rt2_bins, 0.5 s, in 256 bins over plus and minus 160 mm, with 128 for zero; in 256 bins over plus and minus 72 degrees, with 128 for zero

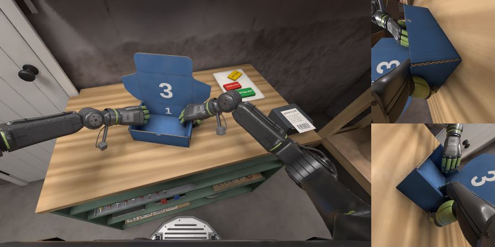R 509 -22 24, 21 9 -97, 10 99 12, 22, tips 16 33 122, 21 70 125, 4 69 125, -12 67 121, -28 67 109. L 548 200 26, 71 -2 -70, 3 100 0, 5, tips 12 -37 124, 20 -56 124, 4 -58 124, -13 -59 122, -27 -64 109. Base. Head 0 52. Camera 96 1 560, 62 0 -78, 0 -100 0

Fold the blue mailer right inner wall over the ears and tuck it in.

0 128 129 126 115 130 126 236 129 134 125 129 127 127 128 127 128 128 127 128 128 128 128 128 128 128 128 128 128 255 128 128 128 128 128 128 128 128 128 128 128 128 128 128 128 128 128 128 128 128
